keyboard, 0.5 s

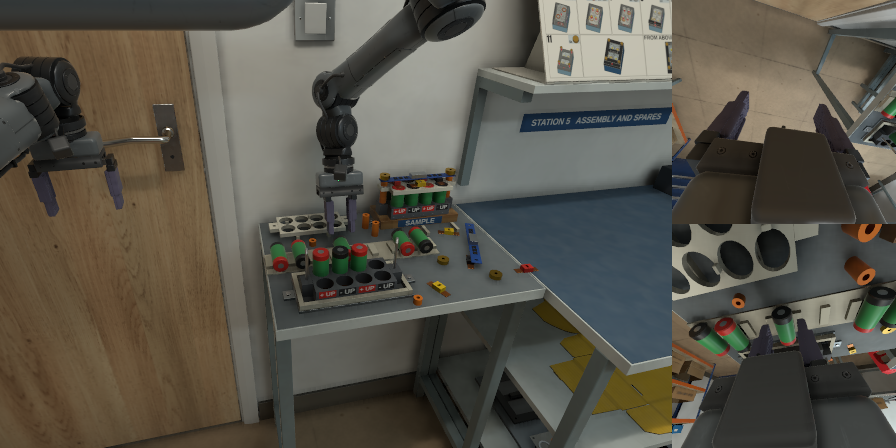R 21 448 775, 6 96 -27, 98 0 22, 37. L -436 334 641, 0 100 0, 95 0 30, 94. Base. Camera 507, 1 49 87, 100 -2 0

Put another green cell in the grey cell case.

R> f8
